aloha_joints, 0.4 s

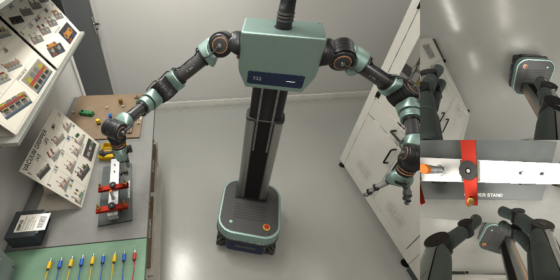R joints 16 48 70 -137 95 -43, 447 -586 141, -6 -3 -100, -88 -47 7, 23, tips 0 -21 146, 12 19 147, -12 20 146. L joints -13 64 100 -118 81 -81, 379 502 138, 0 0 -100, 0 -100 0, 126, tips 0 75 145, 12 -74 147, -12 -74 147. Torso joints 880. Base. Camera 1188 -75 1046, -73 -14 -66, -19 98 1
[-0.232, 1.114, 1.746, -2.058, 1.419, -1.412, 1.00, 0.000, 0.075, 0.145, 0.012, -0.074, 0.147, -0.012, -0.074, 0.147, 0.281, 0.844, 1.222, -2.385, 1.660, -0.749, 0.18, 0.000, -0.021, 0.146, 0.012, 0.019, 0.147, -0.012, 0.020, 0.146, 0.880, 0.000, 0.000, 0.000]

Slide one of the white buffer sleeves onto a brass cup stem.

[-0.255, 1.138, 1.761, -2.042, 1.397, -1.396, 1.00, 0.000, 0.075, 0.145, 0.012, -0.074, 0.147, -0.012, -0.074, 0.147, 0.267, 0.856, 1.232, -2.368, 1.655, -0.742, 0.19, 0.000, -0.021, 0.146, 0.012, 0.020, 0.147, -0.012, 0.019, 0.147, 0.880, -0.016, -0.003, -0.081]
